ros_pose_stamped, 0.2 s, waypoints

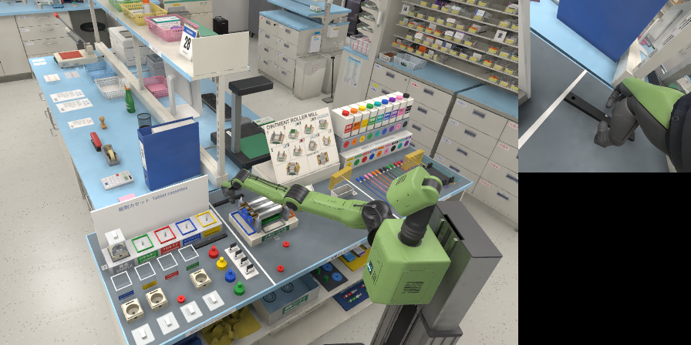R 586 -666 13, -1 -2 -100, 48 -88 2, 18, tips 17 24 106, 17 71 108, 6 43 74, -10 40 66. Base. Camera 595 757 1209, -9 -81 -58, -100 7 5
pose: {position: {x: 0.5857, y: -0.6665, z: 0.0133}, orientation: {x: 0.968, y: 0.249, z: -0.006, w: 0.011}}
gripper: {position: 0.0183}
thumb: {thumb_x: 0.0169, thumb_y: 0.0236, thumb_z: 0.1063}
index: {index_x: 0.0171, index_y: 0.0705, index_z: 0.1078}
middle: {middle_x: 0.0060, middle_y: 0.0434, middle_z: 0.0741}
ring: {ring_x: -0.0098, ring_y: 0.0403, ring_z: 0.0661}
base: {forward: 0.0000, left: 0.0000, turn_left: 0.000}

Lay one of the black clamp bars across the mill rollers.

pose: {position: {x: 0.5858, y: -0.6690, z: 0.0010}, orientation: {x: 0.968, y: 0.251, z: 0.004, w: 0.014}}
gripper: {position: 0.0187}
thumb: {thumb_x: 0.0167, thumb_y: 0.0233, thumb_z: 0.1071}
index: {index_x: 0.0171, index_y: 0.0706, index_z: 0.1079}
middle: {middle_x: 0.0059, middle_y: 0.0440, middle_z: 0.0744}
ring: {ring_x: -0.0099, ring_y: 0.0406, ring_z: 0.0657}
